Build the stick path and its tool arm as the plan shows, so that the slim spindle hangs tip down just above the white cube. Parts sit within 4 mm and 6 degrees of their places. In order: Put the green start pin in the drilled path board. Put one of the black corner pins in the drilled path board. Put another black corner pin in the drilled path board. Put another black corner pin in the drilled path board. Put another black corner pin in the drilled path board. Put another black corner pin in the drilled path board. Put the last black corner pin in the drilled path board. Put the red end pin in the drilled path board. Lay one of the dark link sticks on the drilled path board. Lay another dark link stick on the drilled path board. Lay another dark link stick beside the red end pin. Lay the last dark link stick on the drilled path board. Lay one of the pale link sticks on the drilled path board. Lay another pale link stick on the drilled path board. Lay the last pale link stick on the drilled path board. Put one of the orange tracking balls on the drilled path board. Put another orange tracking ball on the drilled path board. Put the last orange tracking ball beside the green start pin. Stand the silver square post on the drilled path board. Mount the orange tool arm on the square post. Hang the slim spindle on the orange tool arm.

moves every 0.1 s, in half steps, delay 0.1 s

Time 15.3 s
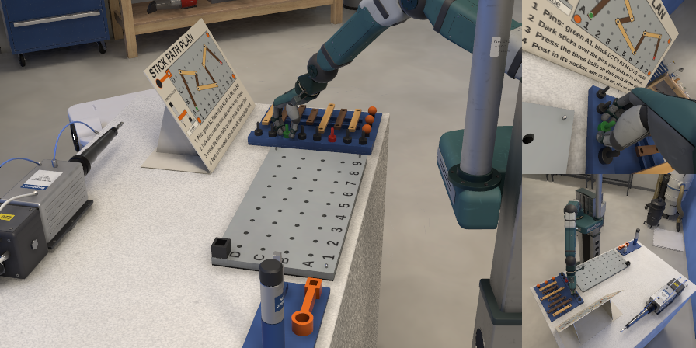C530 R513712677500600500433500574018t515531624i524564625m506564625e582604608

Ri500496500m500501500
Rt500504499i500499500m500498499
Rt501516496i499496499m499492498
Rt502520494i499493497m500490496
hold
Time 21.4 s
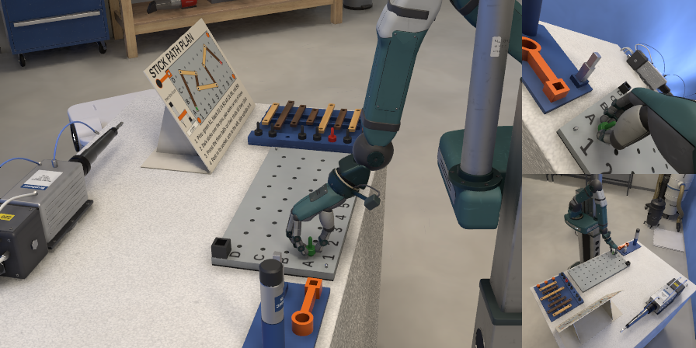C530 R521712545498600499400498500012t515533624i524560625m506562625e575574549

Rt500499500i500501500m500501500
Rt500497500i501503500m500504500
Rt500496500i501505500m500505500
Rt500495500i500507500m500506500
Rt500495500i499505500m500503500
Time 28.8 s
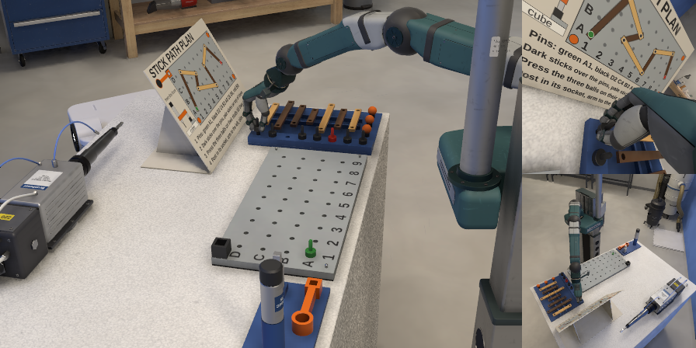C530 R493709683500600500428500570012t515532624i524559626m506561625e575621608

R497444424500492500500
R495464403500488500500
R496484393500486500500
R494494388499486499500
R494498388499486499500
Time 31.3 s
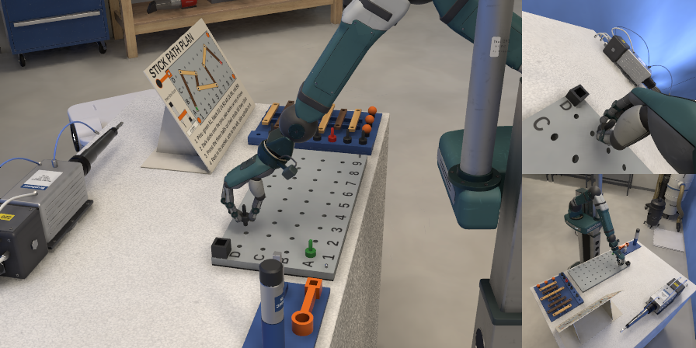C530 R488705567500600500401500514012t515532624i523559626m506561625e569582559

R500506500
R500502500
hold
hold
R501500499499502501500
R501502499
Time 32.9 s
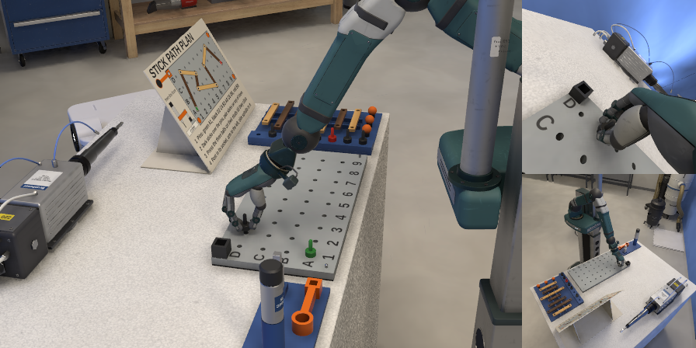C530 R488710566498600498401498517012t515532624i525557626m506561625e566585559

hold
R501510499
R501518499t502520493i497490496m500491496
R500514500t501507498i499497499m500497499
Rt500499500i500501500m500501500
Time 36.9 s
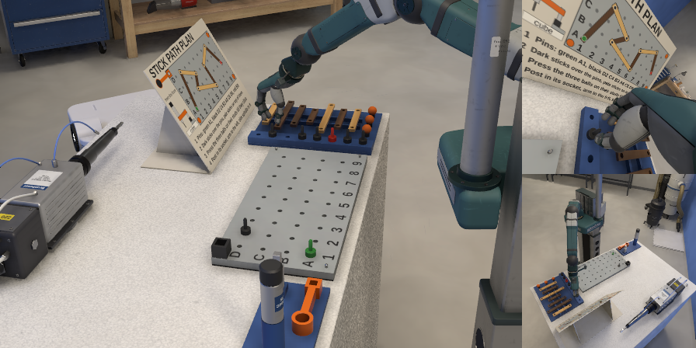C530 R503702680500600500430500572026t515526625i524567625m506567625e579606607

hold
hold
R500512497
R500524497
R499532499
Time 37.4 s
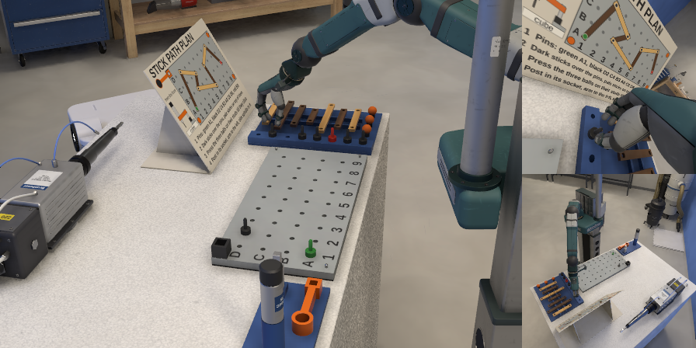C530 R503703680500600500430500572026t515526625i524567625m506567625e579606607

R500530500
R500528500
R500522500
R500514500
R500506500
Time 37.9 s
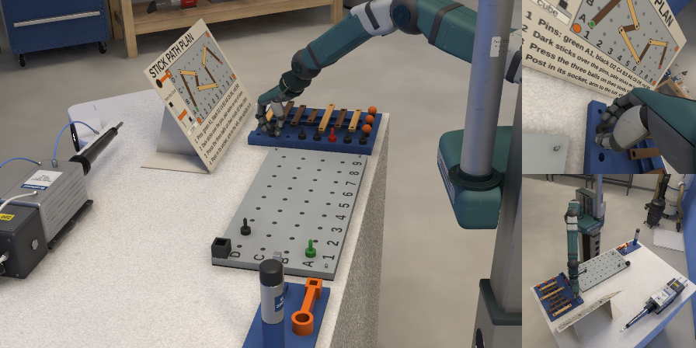C530 R503711680500600500430500572026t515526625i524567625m506567625e578612608

hold
hold
Rt500507500i500496500m500496500
hold
Rt500507500i500495500m500495500
Rt500501499i500495500m500495500
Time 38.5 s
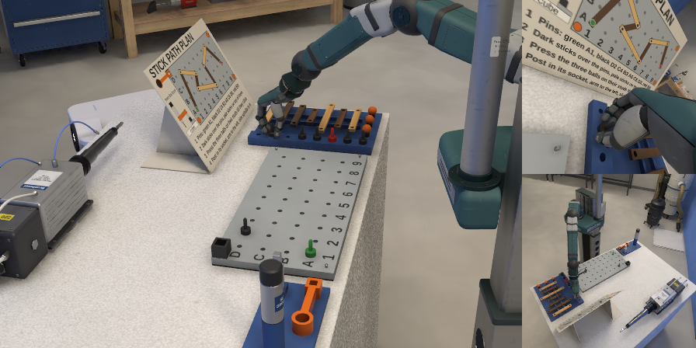C530 R503711680500600500430500572019t515530625i524564625m506564625e578612608

Ri500495500m500501500
Rt500500499i500495500m500501500
Rt501512497i499497499m500496498
Rt502520494i499495497m500491496
Rt502515496i499497498m500493498
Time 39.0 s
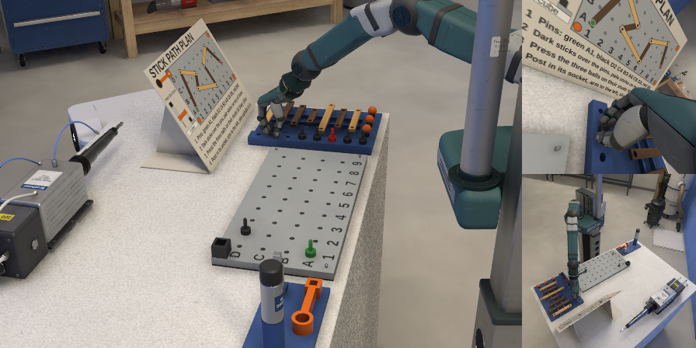C530 R503711680500600500430500572017t515530624i524560626m506564625e578612608

Rt502515496i499494498m500492498
R500500500t502517495i498493498m499491497
Rt502518494i498492497m499490496
hold
R500496500t501518494
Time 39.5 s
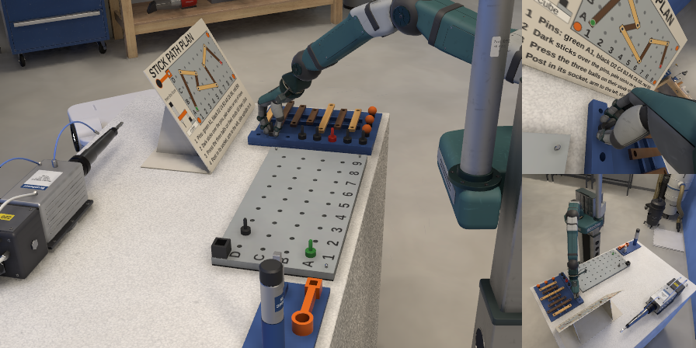C530 R503711680500600500430500572013t515533624i523560625m506563625e578612608

R500478500
R501458496
R502438477500498500500
R501432455500494500500
R503444426500492500500t501519493
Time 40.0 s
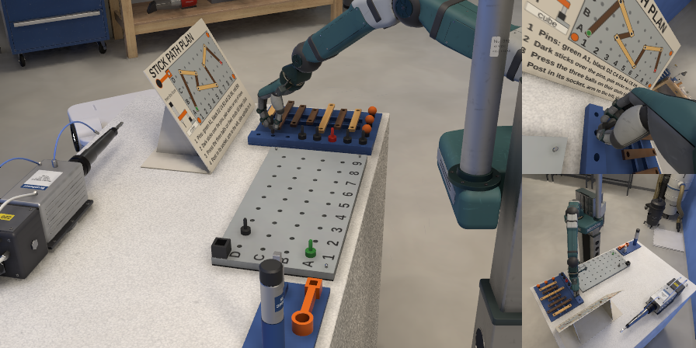C530 R503704678500600500430500571013t515533624i523560625m506563625e579605606

R505466406499490499500t501522492i499491497m500489495
R504484395499488499500t502524491i499489497m500488495
R503494391499486499500t502525490i498489496m500487494
R502498388500486500500
R502500388499486499500
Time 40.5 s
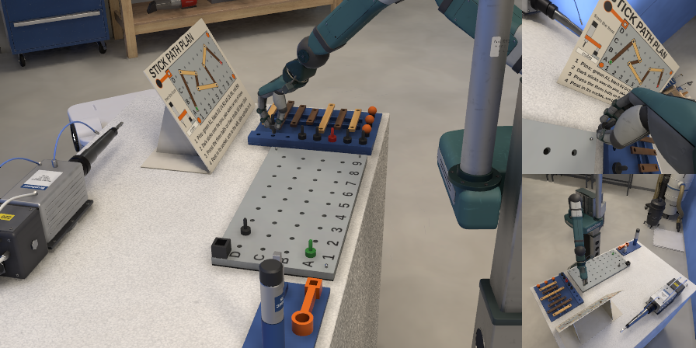C530 R504696658500600500424500565012t515533624i524560625m506563625e581587595

R502500388499484499500
R502500388499484499500
R502500388499484499500
R502500388499484499500
R501500387500482500500
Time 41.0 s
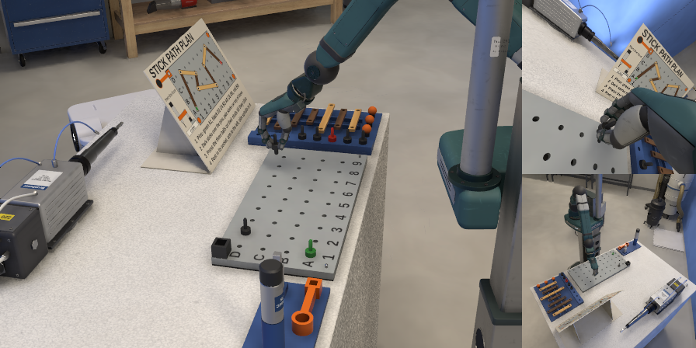C530 R505695626500600500415500553012t515533624i523560625m507563625e582577583

R501502387500482500500
R501504390499480499500
R501510392499480499500
R502522407500484500500
R503536426500488500500
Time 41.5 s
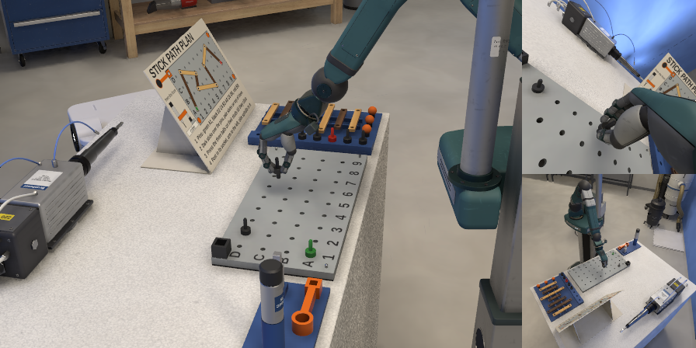C530 R506696601500600501408500539012t515533624i523560625m507563625e581572571

R501540455499492499500
R498534479t501518494i499493498m499490496
R498524490t500517494
R498516496
R501510499
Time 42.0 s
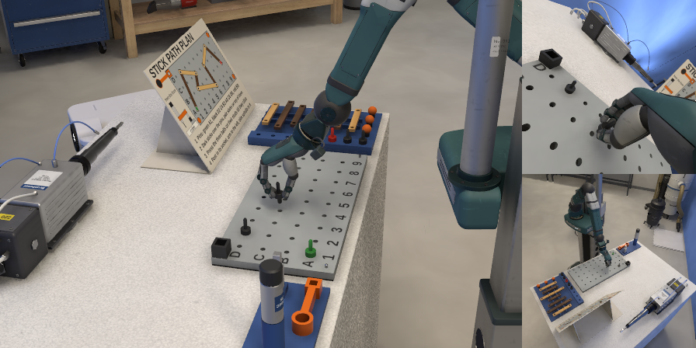C530 R506704588500600500405500531013t515533624i524560625m506563625e576576569

R500506500
hold
hold
hold
R501504499503498503500
R503506497503498506500
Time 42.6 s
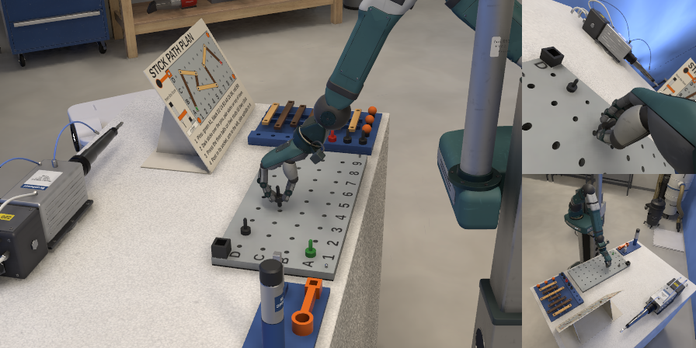C530 R506706588500600500405500531013t515533624i524560625m506563625e575577569

R504508498503498506500
R504508498504496504500
R501510499503498503500
R501512499
R500510500
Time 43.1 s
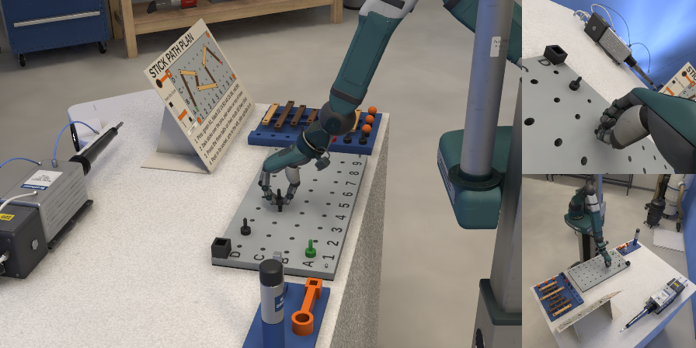C530 R507708587496600503404496529013t515533624i524560625m506563625e574578569

R500508500
R500508500
R500508500
hold
R501502501
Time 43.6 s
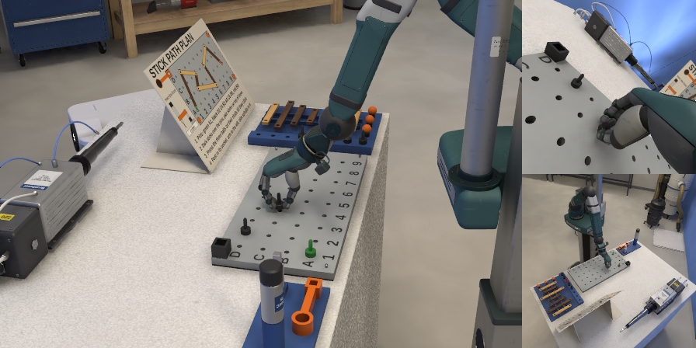C530 R507711587496600503404496529013t515533624i524560625m506563625e573580569

hold
hold
R500508500
R500516500t500513496i499494498m500492496
R500514500t500504499i500498499m500497499
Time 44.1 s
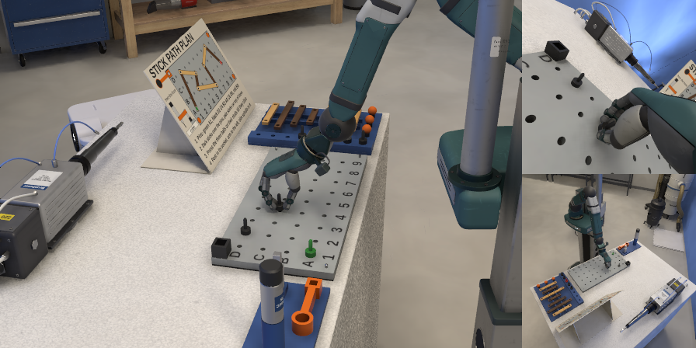C530 R507711587496600503404496529013t515533624i524560625m506563625e572580570

Rt500499500i500501500m500501500
Rt500497500i500503500m500503500
Rt500495500i500505500m500505500
Rt500493500i500507500m500506500
Rt500492501i500505500m500503500
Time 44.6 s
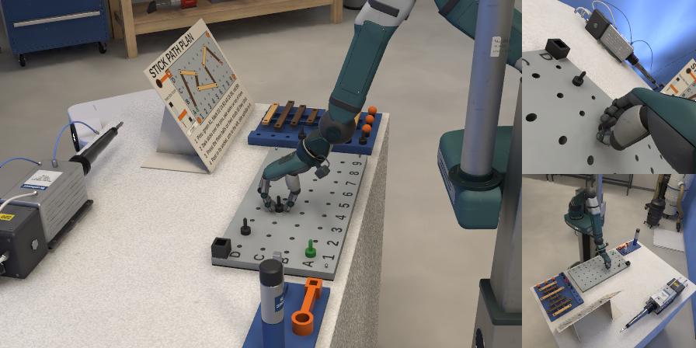C530 R507713587496600503404496529017t515532624i524563625m506566625e572581570

Rt500491501m500499500
R503502500t500491501m500498500
R503482500
R503458503t500493501
R503430514500502500500t500500501
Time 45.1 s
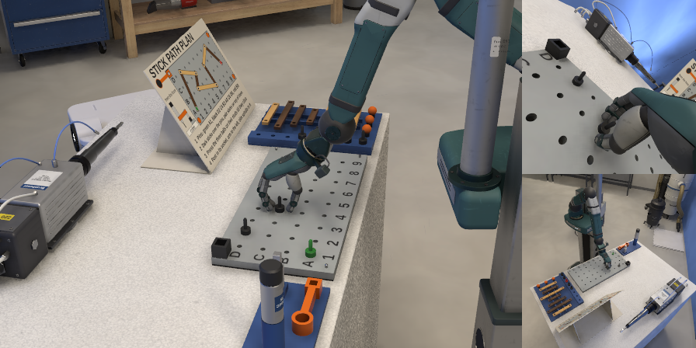C530 R507712587497600503404496529029t515524624i524568625m506568625e572580570

R507422531500506500500t500501500
R511444565500514500500t500506499i499498500m500498499
R517474597499520499500t500502500i500501500m500499500
R520494614499524499500t500506499i500498500m500498499
R522498618499524499500t501509498i500497499m500496499
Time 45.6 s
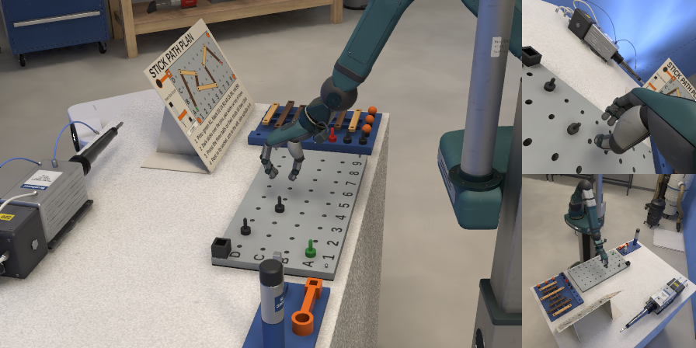C530 R508698597496600503407495536027t515525624i524567625m506567625e582572572

R523498617499524499500t500501500i500499500m500501500
R523498617499522499500
R523500619499522499500i500502501
R523500619500522500500
R523500619500520500500t500499500
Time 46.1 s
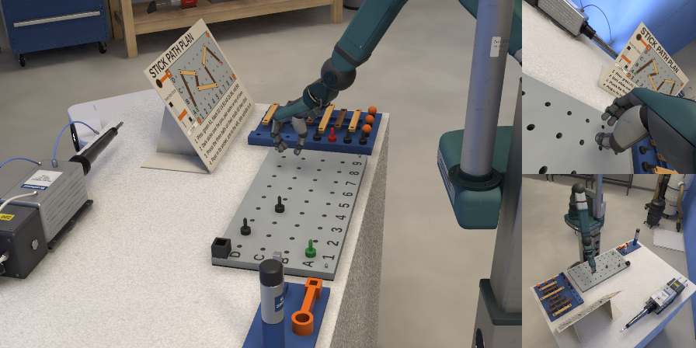C530 R514697629499600501418498557024t515528624i524567625m506567625e585575584

R525500618500520500500
R525500618499518499500
R523500617499518499500
R523500608500516500500
R519502594500514500500
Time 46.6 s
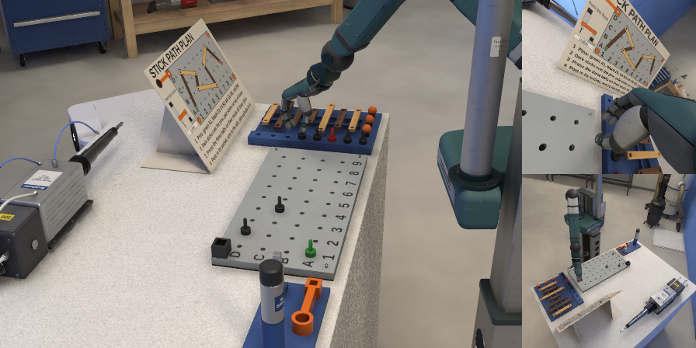C530 R519697659500600500429500571025t515527624i524567626m506567625e587583597

R516510569500510500500
R510518542
R506520520501502501500
R503516506
R501512501
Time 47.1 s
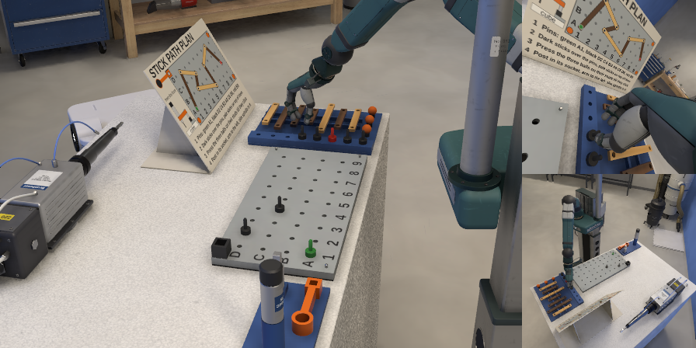C530 R522700675500600500435500576025t515527624i524567626m506567625e588590605

hold
R500502500
hold
hold
R501514501500500500500
R501526501
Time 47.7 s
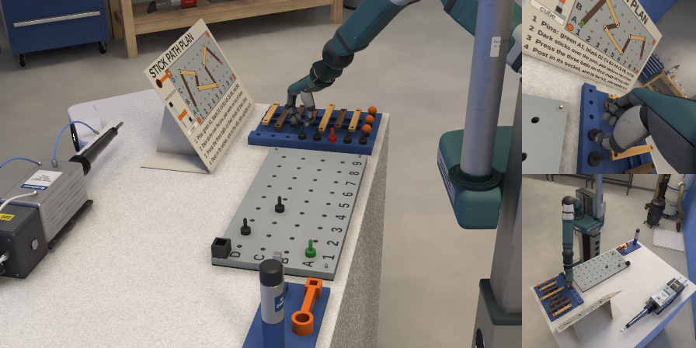C530 R522702675500600500435500576025t515527624i524567626m506567625e587591605

R501532501
R501530501
R501526501
R501524499
R500516500
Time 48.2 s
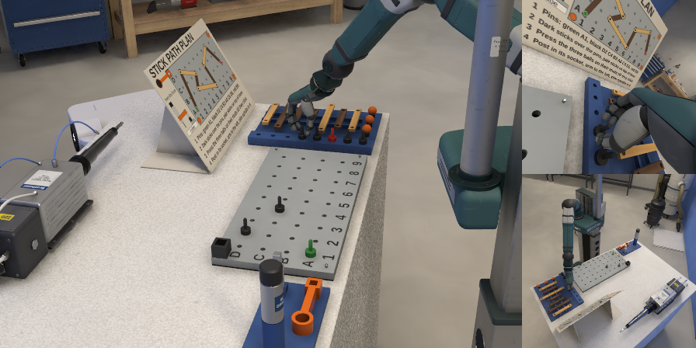C530 R523709675500600500435500576025t515527624i524567626m506567625e586596607

R500508500
hold
hold
Rt500504500i500494499m500496500
Ri500494499
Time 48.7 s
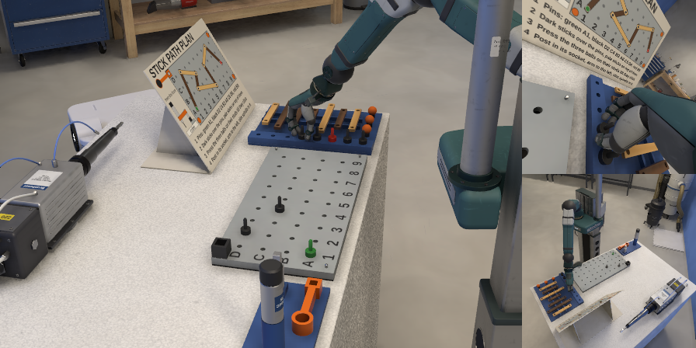C530 R523712675500600500435500576025t515527624i524567626m506567625e585598608

Rt500504500i500495500m500496500
Rt500504500i500496500m500496500
Rt500499500i500496500m500496500
Rt500499500i500499500m501500500
Rt501510497i499496498m500497498
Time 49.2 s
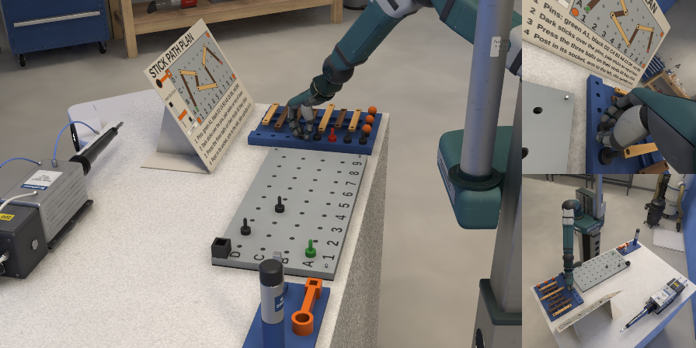C530 R523712675500600500435500576017t515529625i524560625m506561625e585598608

Rt502521493i498493497m499493496
Rt503527490i498489496m499489495
Rt502524491
Ri498488496
hold
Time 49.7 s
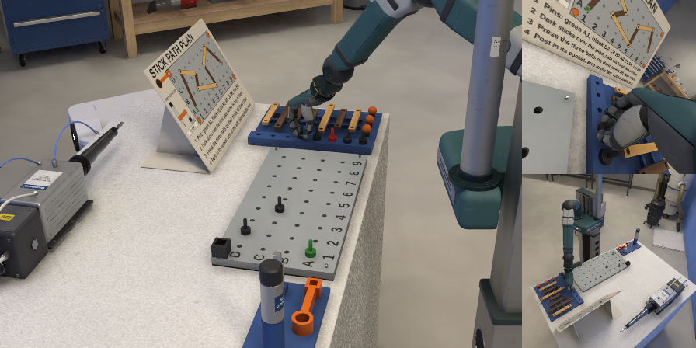C530 R523712675500600500435500576013t516533623i524560625m506561624e585598608

hold
R500478500
R500456497
R499438477500498500500
R498434455500494500500
R494444427500490500500
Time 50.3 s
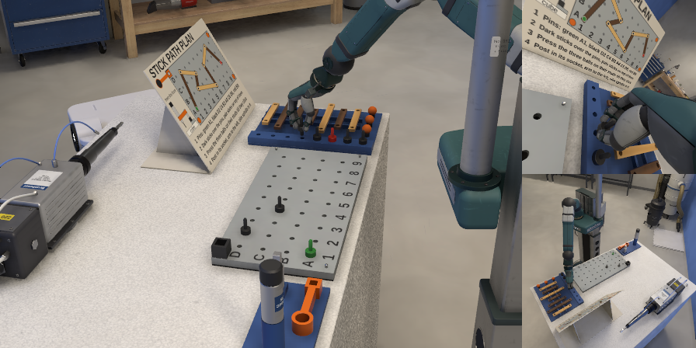C530 R522704674500600500435500576013t516533623i524560625m506561625e587592605

R495464405499488499500
R493484393499486499500
R491494391499484499500
R490500390500484500500
R490500390500484500500
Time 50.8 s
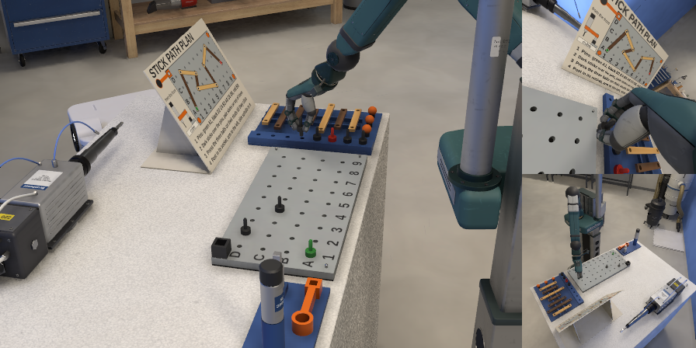C530 R521696650500600501426500568013t516533623i524560625m506561625e588578593

R491500389499482499500
R491500389499482499500
R490500387499482499500
R488500389499480499500
R488500389500480500500
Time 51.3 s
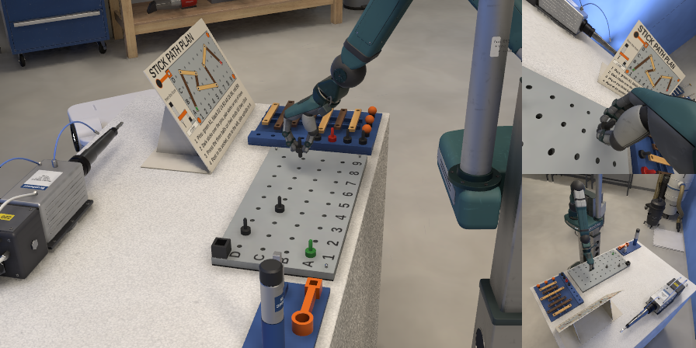C530 R519696625500600501418499557013t516533623i524560625m506561625e588571581

R491500389500480500500
R490500387500478500500
R490502387499478499500
R490506387499476499500
R491512391500478500500
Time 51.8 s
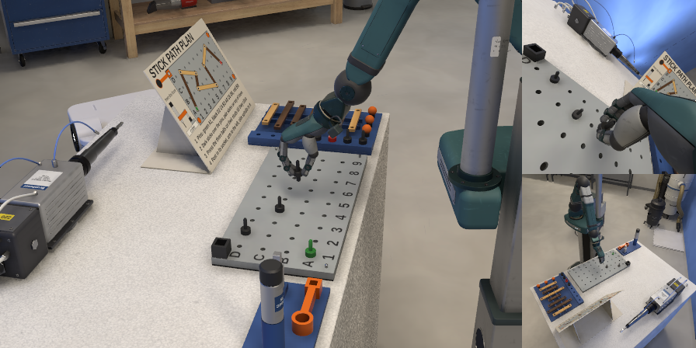C530 R517696597500600501408500539013t516533623i524560625m506561625e586567569

R493524407499480501500
R493536428499486501500
R494538456499492499500
R496534478499496499500
R500526489
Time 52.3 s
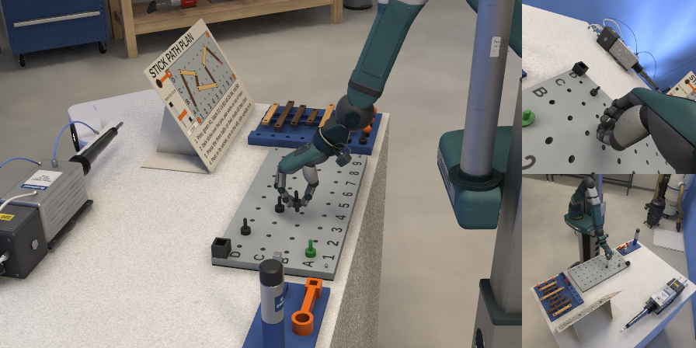C530 R515703574500600500403500523013t516533623i524560625m506561625e581570562

R501516496
R500510500
R500506500
Rt501522492
hold
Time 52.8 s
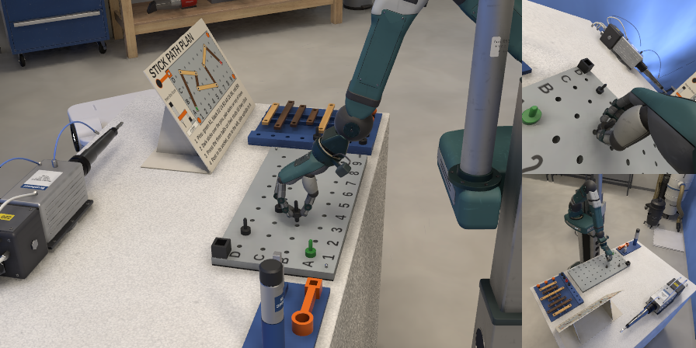C530 R515707573500600500403500522013t516533623i524560625m506561625e577573562

hold
R500500500499502501500
R500502500497504503500
R501502499496506504500
R501502499496506502500
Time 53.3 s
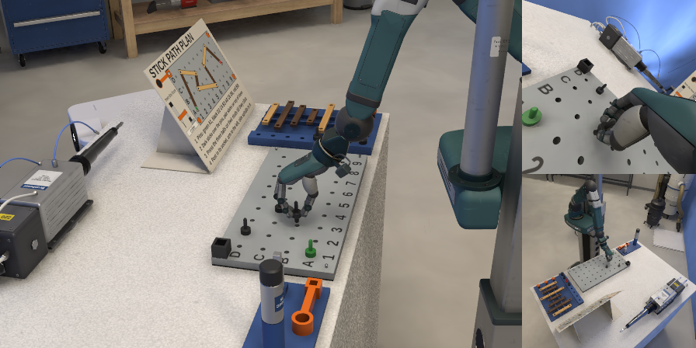C530 R515707572499600499403500524013t515533624i524560625m506561625e577573562

R501506499497504500500
R500510500
R500510500
R500508500
R500508500
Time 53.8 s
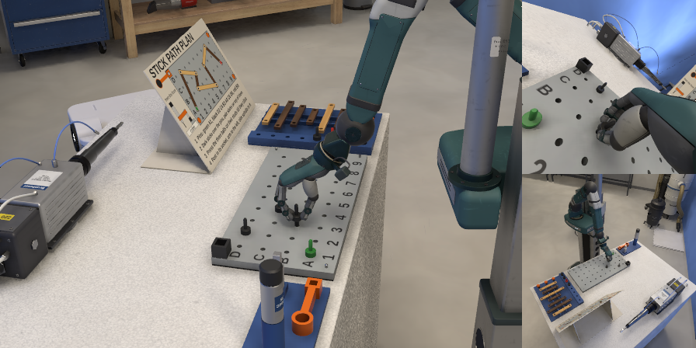C530 R515709572498600497404499527013t515533624i524560625m506561625e576574563

R500508500
hold
hold
hold
R500510500
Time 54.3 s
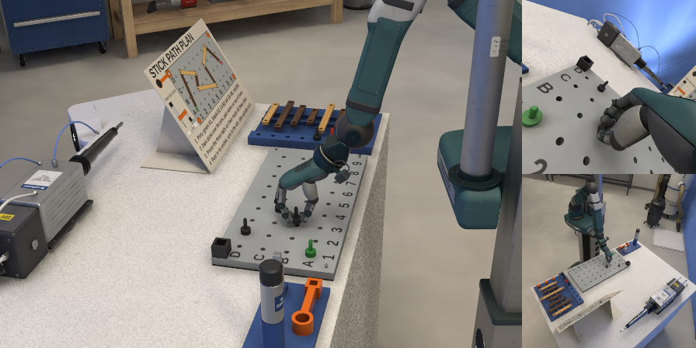C530 R515710572498600497404499527013t515533624i524560625m506561625e575576563

R500518500t501517494i498491497m500492496
R500514500t500506498i499497499m500497499
Rt500499500i500501500m500501500
Rt500497500i500503500m500503500
Rt500496500i500505500m500505500
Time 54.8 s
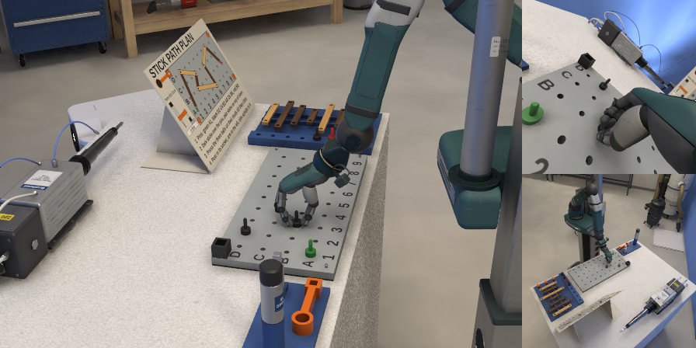C530 R515713572498600497404499527015t515531624i524561625m506562625e573577563

hold
Ri500502500m500502500
Ri500502500
R501496499m500501500
R500478500t500499501
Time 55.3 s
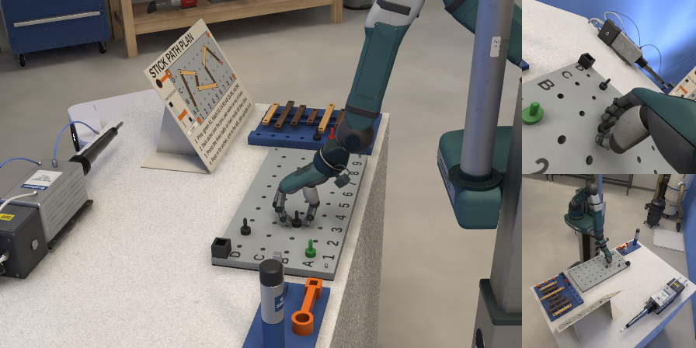C530 R515713572498600497404499527024t515527624i524566625m506566625e573577563

R500454503m500501501
R503430514500504500500i500501500
R507422534500508500500
R511446567500514500500
R515478598501520499500
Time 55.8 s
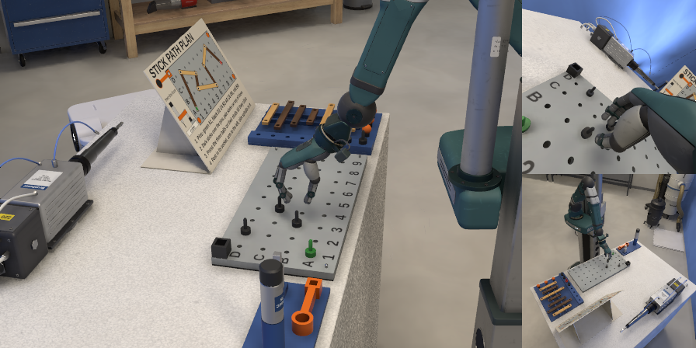C530 R516698577498600497405499530026t515526625i524567625m506568626e582568563

R517496614501524499500
R520500619501526499500
R522498618503524500500
R523500619503524500500
R522500621501522499500
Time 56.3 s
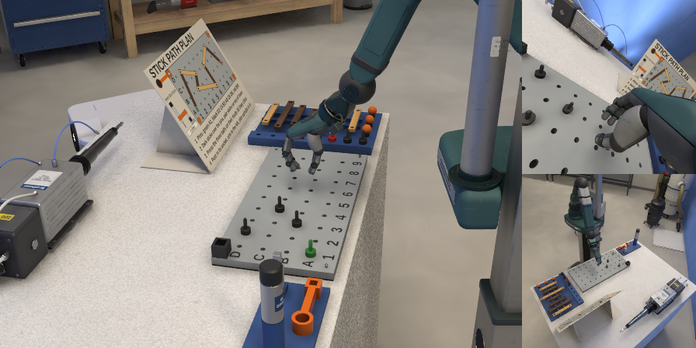C530 R521697605498600498413499550026t515526625i524568625m506568626e587568573

R522500621501522499500
R523500619501520499500
R523500619501520499500
R523500619503520500500
R523500619503518500500
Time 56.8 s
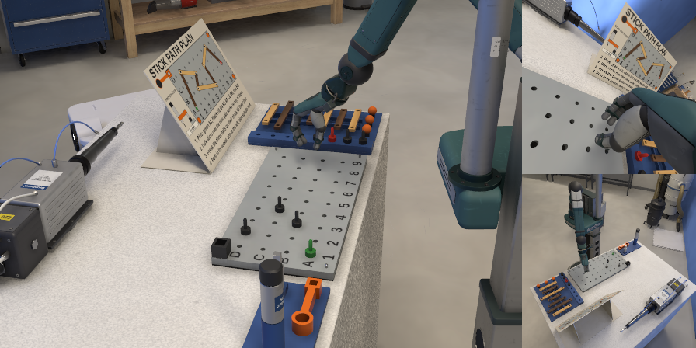C530 R525697636499600499425500566026t515526625i524568625m506568626e589572586

R525500618501518499500
R523498617501516499500
R520500608503514500500
R518502596503512500500
R516510569500508500500
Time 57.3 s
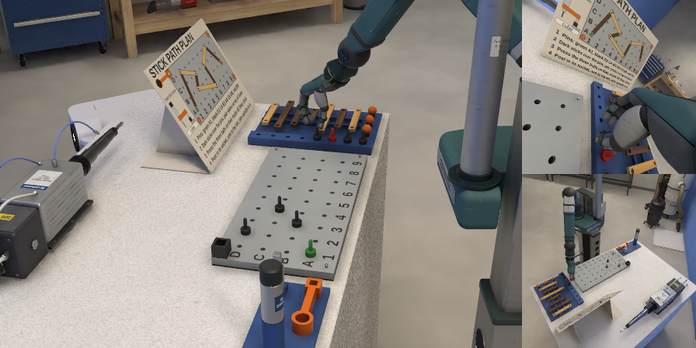C530 R530697665500600500435500576026t515526625i524568625m506568626e592580598

R510518542500506500500
R506520520
R502516507
R501510501
R501508499
